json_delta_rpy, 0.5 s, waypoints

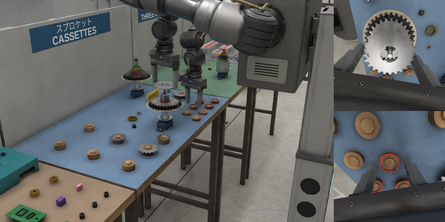R 446 -228 30, 0 0 -100, 97 -25 0, 54. L 467 9 190, 0 0 -100, 97 -25 0, 95. Base. Camera -190 1253 648, 43 -82 -38, -89 -46 0

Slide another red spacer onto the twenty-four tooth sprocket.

{"right": {"position": {"x": -0.6, "y": -0.4, "z": -7.3}, "rotation": {"roll": 0.1, "pitch": 0.0, "yaw": 0.0}, "grip": 0.13}, "left": {"position": {"x": -0.1, "y": 0.7, "z": -39.5}, "rotation": {"roll": -0.1, "pitch": 0.0, "yaw": 0.0}, "grip": 0.77}}
